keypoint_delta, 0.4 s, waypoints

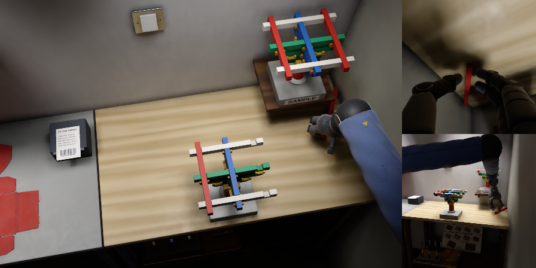R 400 1291 691, 9 92 38, -95 -4 31, 27, tips 0 -26 177, 15 24 178, -15 24 178. Base. Camera 1343, -1 88 47, 100 1 0

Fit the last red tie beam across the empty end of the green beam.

R503525510503502496495501500t500499500i500500500m500500500 B500500500
